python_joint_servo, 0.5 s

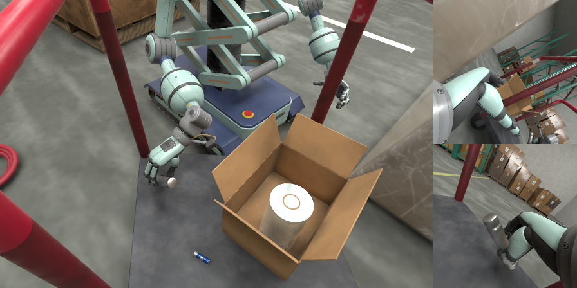R joints -7 15 14 90 -37 -80 93, 340 -563 267, 2 -28 -96, -14 -95 28, 22, tips 16 29 124, 23 66 125, 5 65 126, -10 43 56. L joints 15 25 -43 52 -13 60 135, 466 106 338, -11 -98 17, -99 11 3, 96, tips 15 12 123, 21 -106 124, 4 -106 125, -13 -107 122. Torso joints 22. Camera 777 -740 935, -49 45 -75, 66 75 1
right.servo_j([-0.129, 0.264, 0.239, 1.562, -0.646, -1.397, 1.622])
right.gripper.move(0.022)
right.move_thumb(0.016, 0.029, 0.124)
right.move_index(0.023, 0.066, 0.125)
right.move_middle(0.005, 0.065, 0.126)
right.move_ring(-0.010, 0.043, 0.056)
left.servo_j([0.270, 0.439, -0.759, 0.907, -0.235, 1.039, 2.360])
left.gripper.move(0.096)
left.move_thumb(0.015, 0.012, 0.123)
left.move_index(0.021, -0.106, 0.124)
left.move_middle(0.004, -0.106, 0.125)
left.move_ring(-0.013, -0.107, 0.122)
torso.move(0.022)

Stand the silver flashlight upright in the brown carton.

right.servo_j([-0.186, 0.221, 0.289, 1.611, -0.698, -1.169, 2.099])
right.gripper.move(0.007)
right.move_thumb(0.016, 0.057, 0.113)
right.move_index(0.022, 0.054, 0.121)
right.move_middle(0.005, 0.048, 0.118)
right.move_ring(-0.010, 0.042, 0.057)
left.servo_j([0.270, 0.440, -0.759, 0.909, -0.235, 1.038, 2.360])
